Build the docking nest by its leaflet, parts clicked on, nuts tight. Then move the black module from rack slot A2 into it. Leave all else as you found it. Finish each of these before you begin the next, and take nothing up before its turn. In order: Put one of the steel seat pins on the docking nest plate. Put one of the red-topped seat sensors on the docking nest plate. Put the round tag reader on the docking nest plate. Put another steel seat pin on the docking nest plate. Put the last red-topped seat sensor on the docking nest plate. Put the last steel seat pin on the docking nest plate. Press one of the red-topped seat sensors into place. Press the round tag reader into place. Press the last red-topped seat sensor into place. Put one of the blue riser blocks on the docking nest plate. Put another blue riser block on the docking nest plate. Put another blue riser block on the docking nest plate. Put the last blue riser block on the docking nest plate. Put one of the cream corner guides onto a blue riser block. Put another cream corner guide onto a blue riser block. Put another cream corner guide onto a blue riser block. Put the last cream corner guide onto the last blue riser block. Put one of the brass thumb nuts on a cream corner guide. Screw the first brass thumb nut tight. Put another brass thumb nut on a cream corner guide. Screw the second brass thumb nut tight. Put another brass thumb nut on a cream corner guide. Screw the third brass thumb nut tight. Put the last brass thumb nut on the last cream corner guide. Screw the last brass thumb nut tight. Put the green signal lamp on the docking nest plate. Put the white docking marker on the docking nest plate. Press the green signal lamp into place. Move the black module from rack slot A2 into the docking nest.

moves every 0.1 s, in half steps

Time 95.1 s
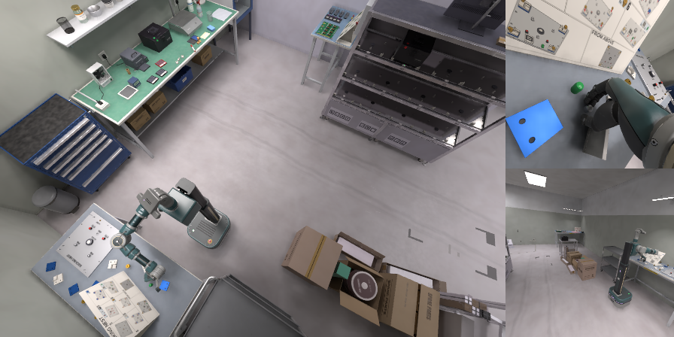C566 R326931220500600500403500474020t516529624i524564625m507564625r490540566l479539559e292858278

Rt499504500i500495500m500495500
Rt499505500i500495500m500495500
Rt500505500i500495500m500495500
Rt500500499i500495500m500499500
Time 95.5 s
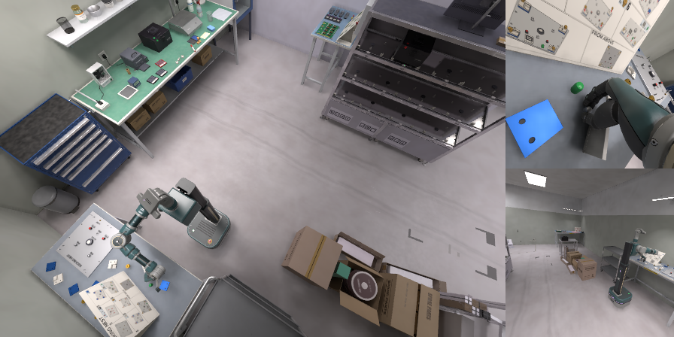C566 R326931220500600500403500474011t515533625i524558625m507560626r490540566l479539559e292858278

Rt500499499i500495500
Ri500495500
Rt500502500i499499500m499498499
Rt501507499i499498499m499496499r500500499l500500499
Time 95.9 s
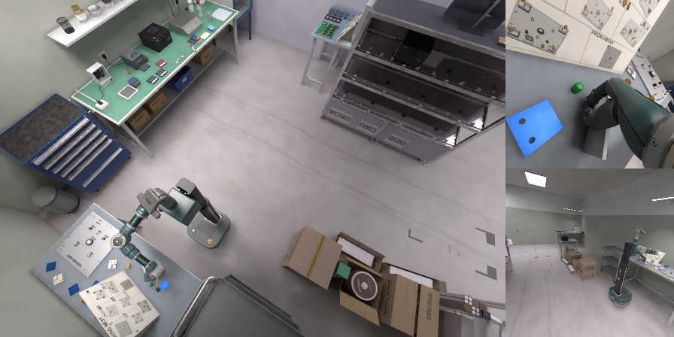C566 R326931220500600500403500474010t515531624i524553626m507560626r490540566l479539559e292858278

Rt501508498m500496498r500500497l501500497
Rt500505499m500497499
Rt500506498i499497498m500495498r500500497l501501497
Rt500507498r500500497l500500497
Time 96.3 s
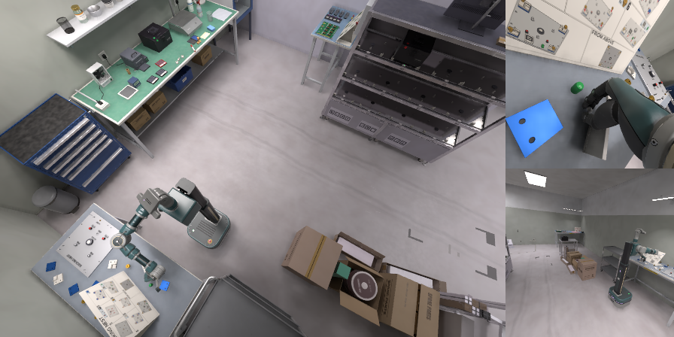C566 R326931220500600500403500474008t515533624i524553625m506559625r490540563l479539556e292858278

Rt500508498i499497499l500500498
Rr500500497l500500498
R503484500t500509498m500495498l500501498e497484500
R503458500r500501497
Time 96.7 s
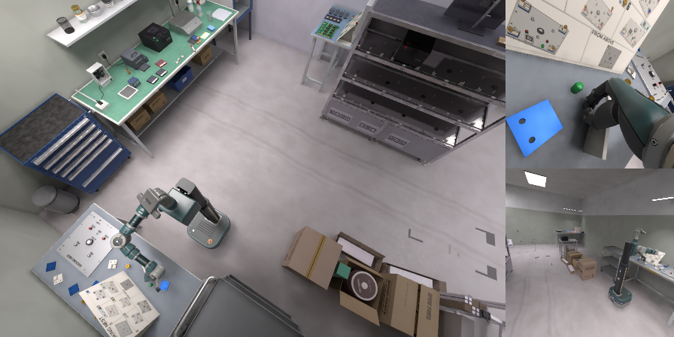C566 R326931220500600500403500474008t515534624i523553625m506558625r490540559l479539553e292857278

R499428501l500501498
R492408506m499494498
R469410520t500509497r499501499l500501499e462448525
R436434539t500510497i499496498l500501499e436454550
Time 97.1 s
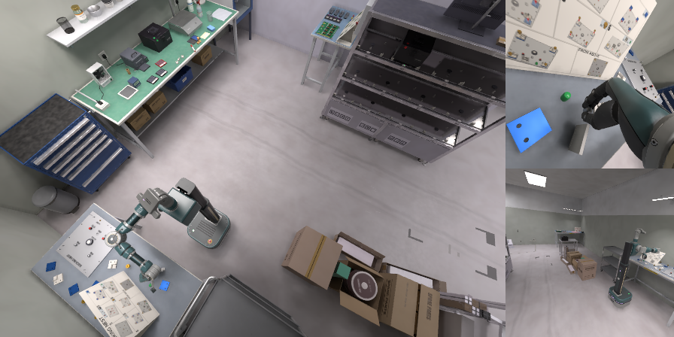C566 R324916221500600500403500474007t515534624i523553625m506558626r490541557l478540552e287848280

R407464556t500511496m500493497r500501499e420466571
R393486562r500501499e417482587
R393494562e421488593
R393498562r500501499e430490599
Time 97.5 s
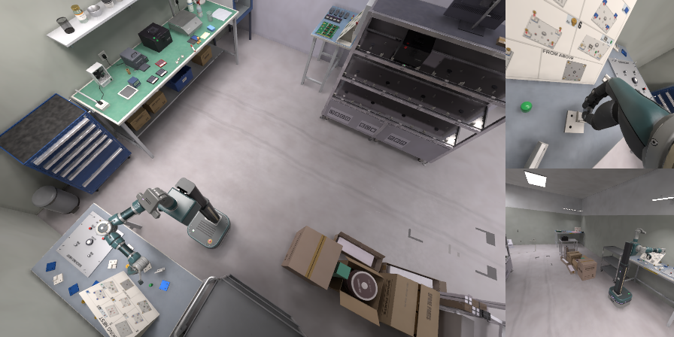C566 R305910232500600500403500474007t515534624i523553625m506558626r490542556l478541551e271843297

R396500562e439488601
R394500564
R393498562
R392498564
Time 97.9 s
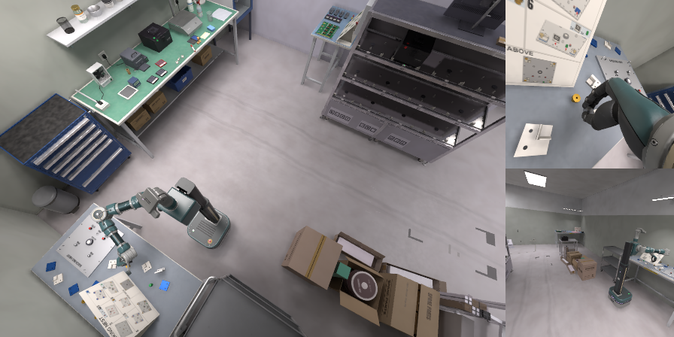C566 R284910244500600500403500474007t515534624i523553625m506558626r490543556l478541551e260841318

R393500562
R393500562t499510497i500497499e480494612
R394498564e487496607
R394496564e493500607
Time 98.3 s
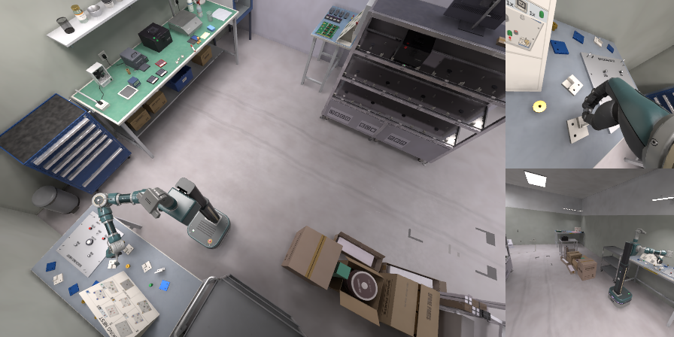C566 R261910257500600500403500474007t515534624i524553625m506558626r490543556l478541551e255841341

R393496562e498502601
R393500562e505502588
R393498562
R393498562
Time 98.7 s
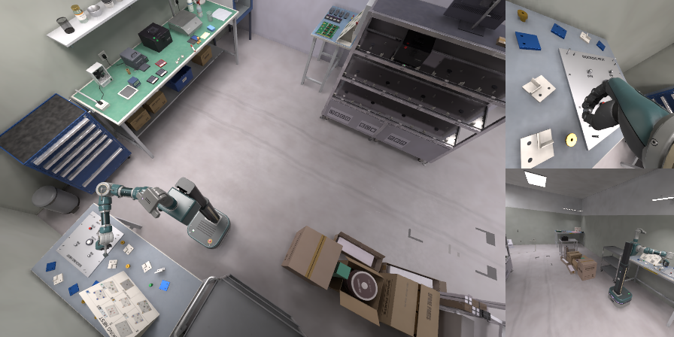C566 R236910272500600500403500474006t515534624i524553625m506559626r490543556l478541551e256841359

R392498564
R394498564
R394498564i499499500m500492496
R393500562
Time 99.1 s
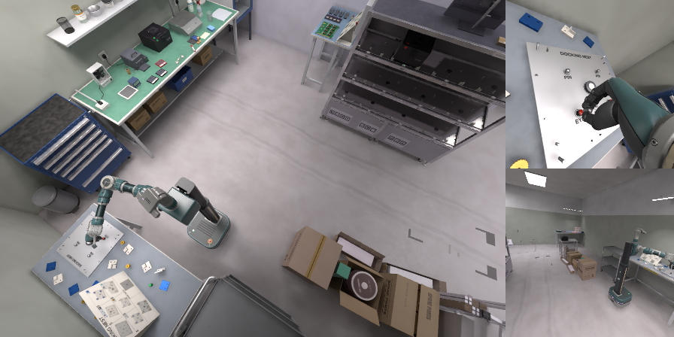C566 R214910285500600500403501474007t515534624i524553625m506559626r490543556l478541551e258843370

R404514556
R422538548
R449558532
R478564515e492504482
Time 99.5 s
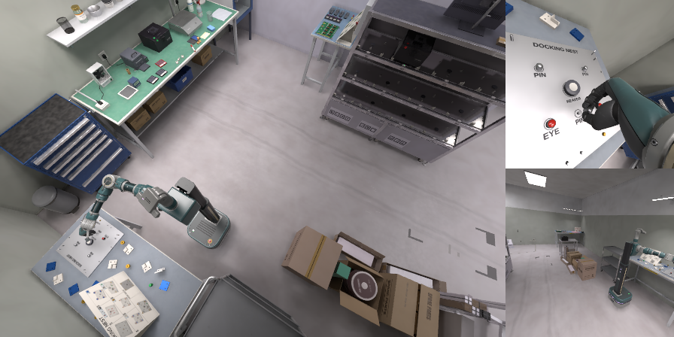C566 R198915294500600500403500474007t515534624i523553625m507559626r490543556l478541551e259844372

R499550501
R504522498
hold
hold
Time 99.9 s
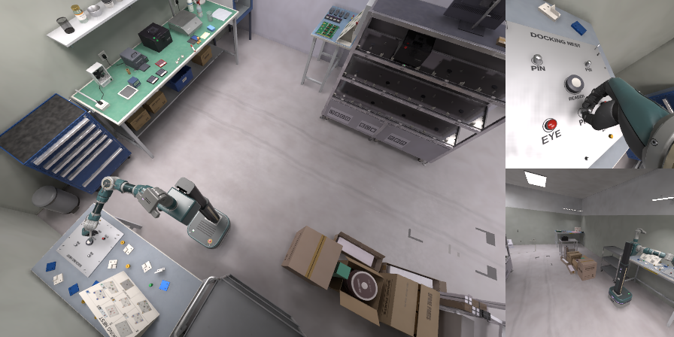C566 R197923295500600500403500474007t515534624i523553625m507559626r490543556l478541551e258845370

hold
hold
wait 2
R506496500
hold
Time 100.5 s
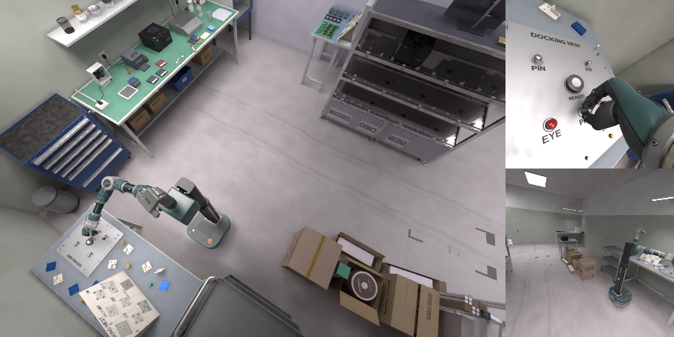C566 R197923295500600500403500474007t515534624i523553625m507559626r490543556l478541551e258845370

hold
hold
R503506503
R503514503
R503518503499500501500
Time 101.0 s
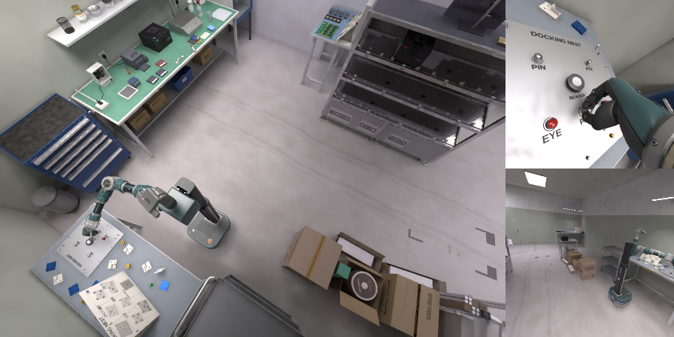C566 R197925295500600500403500474007t515534624i523553625m507559626r490543556l478541551e258845370

R503516500
R503516500
R503514500
hold
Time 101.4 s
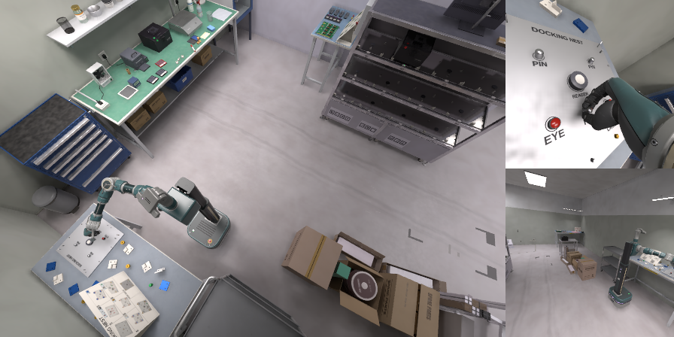C566 R197928295499600500403499474007t515534624i523553625m507558625r490543556l478541551e258846369

R503502503
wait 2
Rt499505499i500499500m499496498
Rt500501500i500500501m500499500
Rt500499500i500501500m500501500
Rt500498500i500502500m500502500
Rt500498500i500503500m500502500
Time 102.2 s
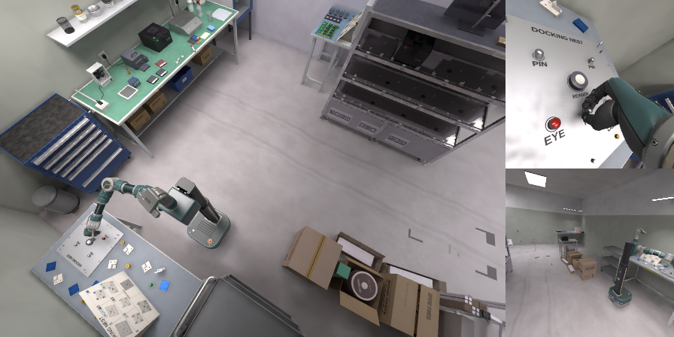C566 R197928295499600499403499474009t515533624i523554625m507560625r490543556l478541551e258846368

Rt500497500i500504500m500503500
Rt500490500i501515500m500509500r500499504l500500502
Rt500484500i501519499m500514499r500499503l500499503
Rt500484501i500520499m500513500r500498507l501498506
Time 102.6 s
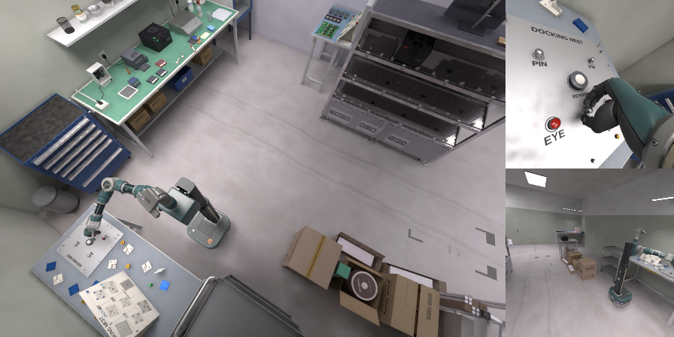C566 R197928295499600499403499474027t515526624i524566625m507568625r490542558l478541552e258846368

Rt501487500i499511499m500506500r500499504l500499503
Rt501491500i500500501m500499500
Ri500495501m500497500r500500502l500500502
Rt500504501i500497501r500500504l501499504
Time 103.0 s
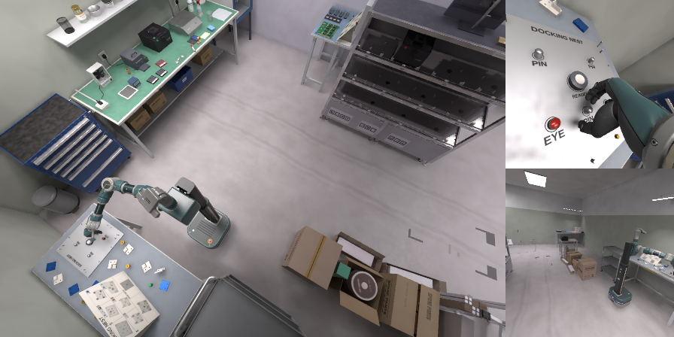C566 R197928295499600499403499474045t516514624i524575625m507573625r490541563l478540556e258846368

Ri500497500
Rm500499500
Rt500506500
Rt500502499m500500501
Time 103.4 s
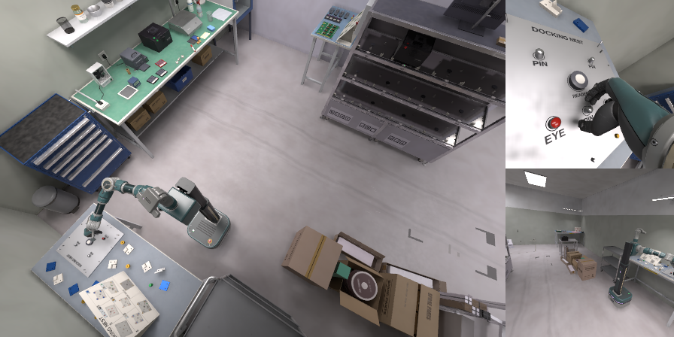C566 R197928295500600499403499474041t515516625i524572625m507572625r490541566l479539560e258846368

Rt500507499i500498500m500498500r500500499l500500499
Rt500511498i499496499m500496499r500500497l500500498
Rt500513498i499495499m500495498l501500497
R503500503t501511498i500495499r500500497
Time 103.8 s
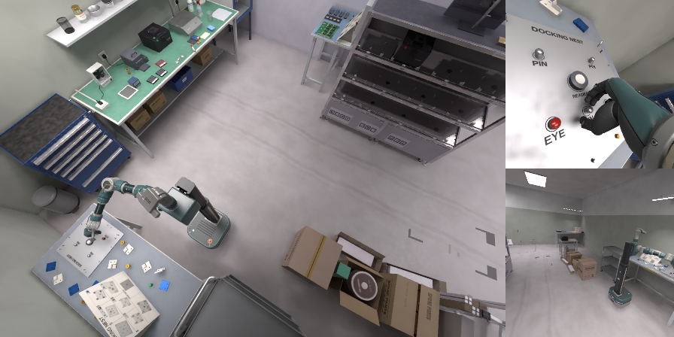C566 R197928295500600499403499474031t515523623i523569625m507569625r490541564l479539558e258846368

Rr500500497l501501497
R504486501t499493502i501504501m500505502r500500502l500500502
R504466501i500507501m500505502r500500502l500500502
R506442500499500501500i500505501l500499502
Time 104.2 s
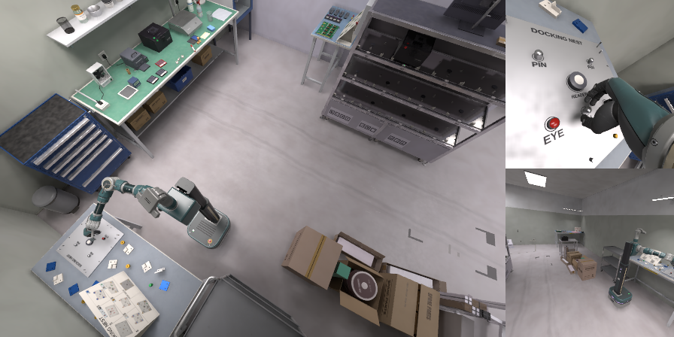C566 R197926295499600500403499474030t515525624i524570625m507570625r490541564l479539558e258845370

R510426498496500507500r500500502l500500502
R526426492492500515500
R554436482486500525500
R575460473482500529500
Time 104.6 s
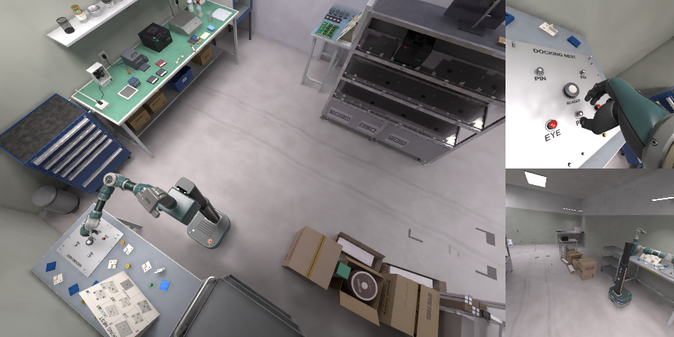C566 R201912293490599494404489475034t514522624i524572625m507571625r490541566l479539560e260844377

R582488469482500529500
R568518472486498522500
R543536482490498518500
R521536495492500512500
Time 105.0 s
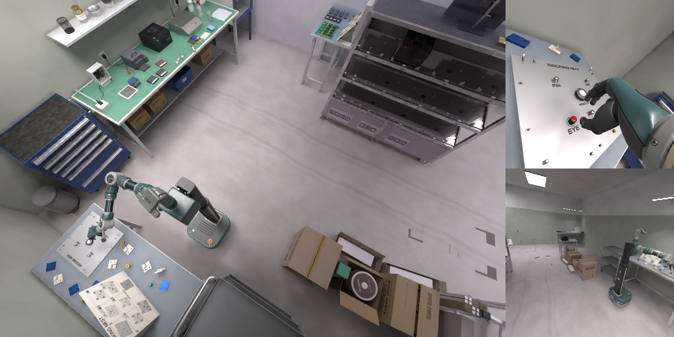C566 R213913287473595484408469476034t514522624i524572625m507571625r490541566l479539560e261845378

R510520501
hold
hold
hold
Rt501500500
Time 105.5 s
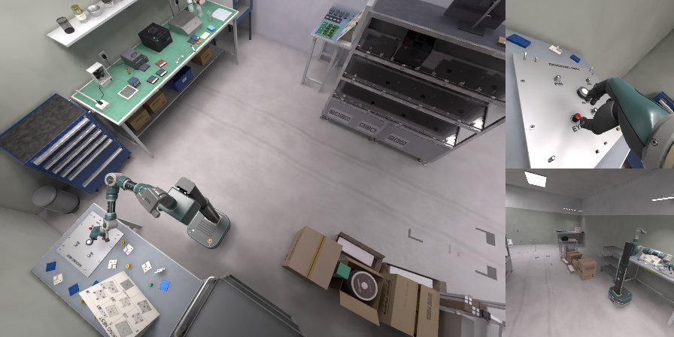C566 R214916287470594483408467477034t514522624i524572625m507571625r490541566l479539560e261846377

Rt515506500i501511501m500505501r500499501
Rt541526492i502531498m500523504r500498514l500499504
R503498500t551546477i502553486m499556495r496523547l496507529
Rt536560461i502557473m498570479r493575548l487542544
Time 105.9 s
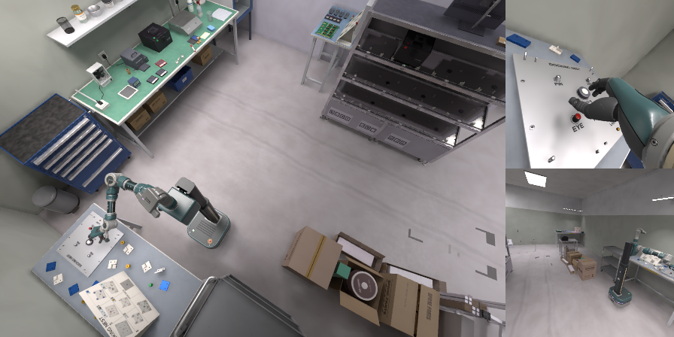C566 R214916287470594483408467477041t555545618i526603623m507598629r490539586l481539569e261846377

Rt500560455i501534480m498554474r492604513l478576524
Rt488538471i500515487r496580484l484574496
Rt490515489i500505494m499504497r500526487l495534490
Rt497500501i496494506m499490509r501502498l500509493
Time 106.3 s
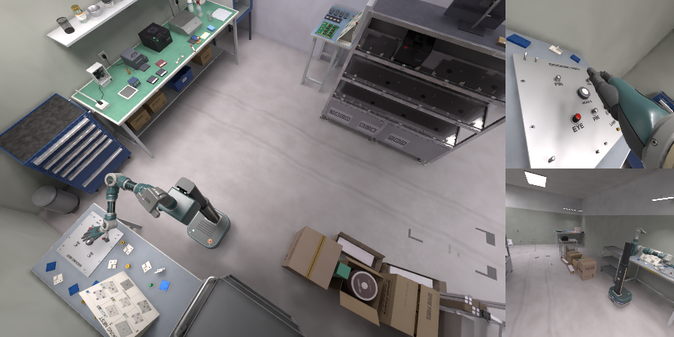C566 R214916287470594483408467477029t560601576i526640600m504650606r483638604l459615593e260846377

Rt497486510i491464524m499450522r501479513l501494504
Rt489473513i491430527m500409500r504430510l507463511
Rt477460507i495425515m502412466r506407476l515430493
Rt469458495i499445501m503447449r506429450l516434466
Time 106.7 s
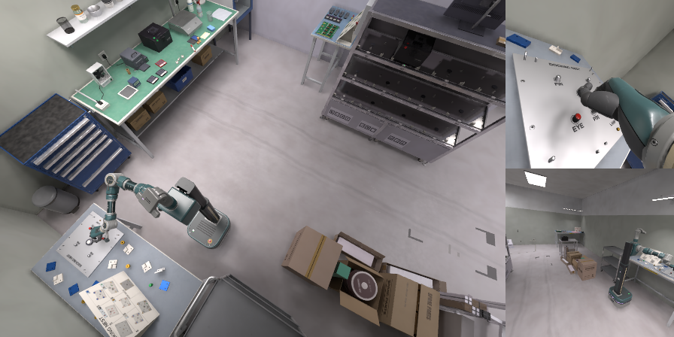C566 R214916287470594483408467477000t541569588i516566628m505551597r488551601l473559597e260846377

Rt477469493i501473496r503473454l505463461
Rt487483495i501489497l505492476
Rr500500494l503500491
R501502501t496497498r500500498l501500495
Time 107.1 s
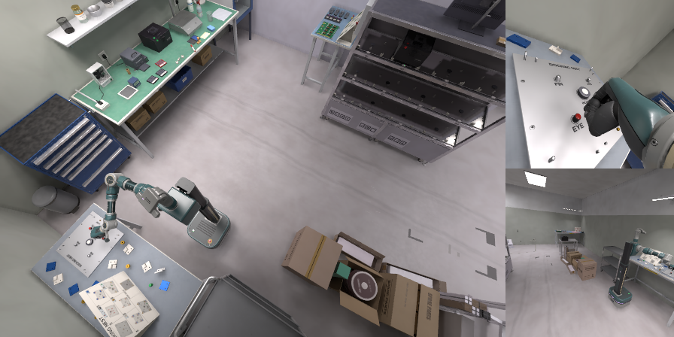C566 R214916287470594483408467477000t523546582i517548624m506544575r490540567l477538562e260846377

R501516501i500497499
R499532501
R499538501
R501532501e492500482
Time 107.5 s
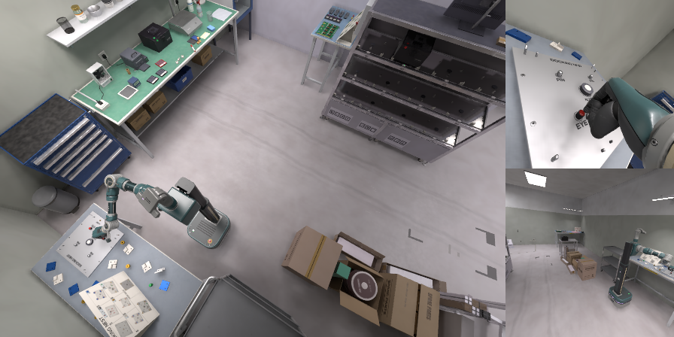C566 R213921287470594483408467477000t521544580i518546624m506544575r490540566l477538560e260847375

R504526501
R503522500i500501500
R503526503i500500501
R503534503i500501501
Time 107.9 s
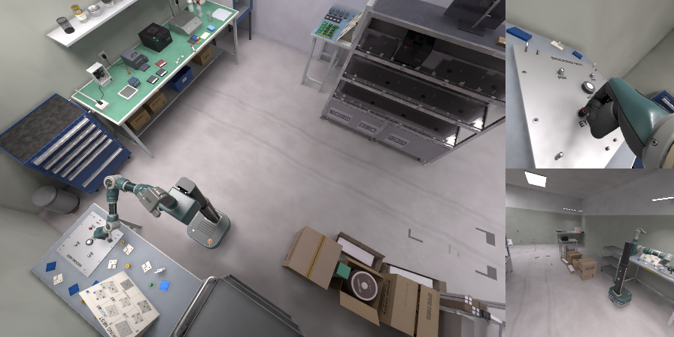C566 R213924287469593481409465478000t521544580i518546623m506544575r490540566l477538560e259847373

R503534503i500501501
R503530503i500501500
R500512503i499503501
R499488501
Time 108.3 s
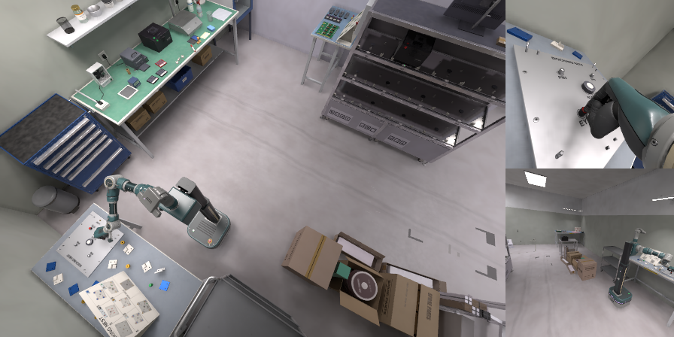C566 R214924287470594482409466477000t521544580i517547624m506544575r490540566l477538560e259847373

R499462501
R500440500
R507452501i500499500
R507478501
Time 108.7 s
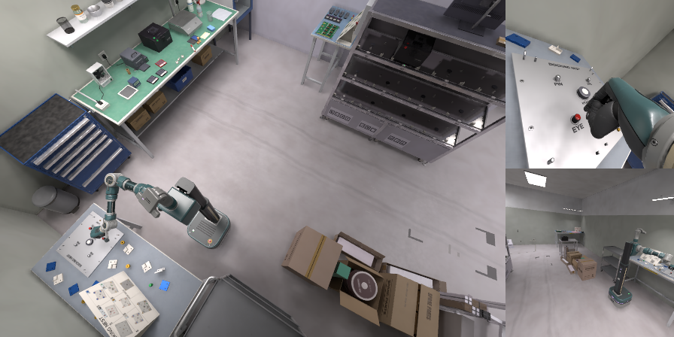C566 R214916287470594482408467477000t521544580i517548625m506544575r490540566l477538560e260846377

hold
hold
hold
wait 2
R503498503
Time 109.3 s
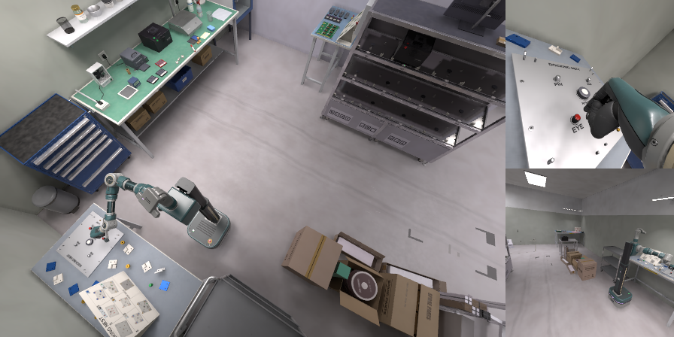C566 R213916287470594483408467477000t521544580i517548624m506544575r490540566l477538560e260846377

hold
hold
hold
R477500496
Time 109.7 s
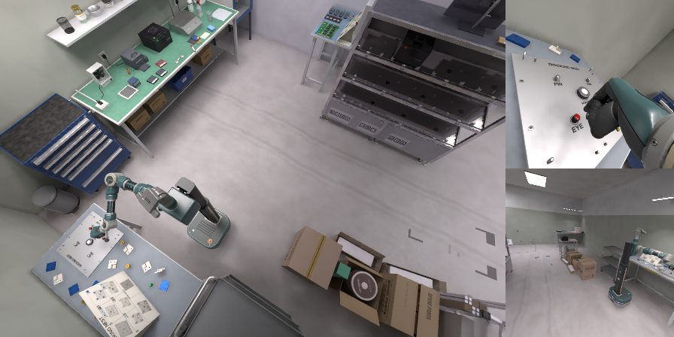C566 R213916287471594483408467477000t521544580i517548624m506544575r490540566l477538560e260846377

R448502486
R421502477
R408502474
R412504475e484498448
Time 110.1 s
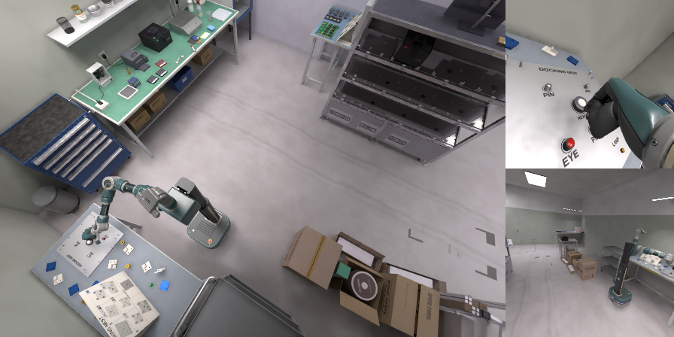C566 R199917284471594483408467477000t521544580i517548624m506544575r490540566l477538560e258846371

R427510480
R455516487
R481526497
R497526500
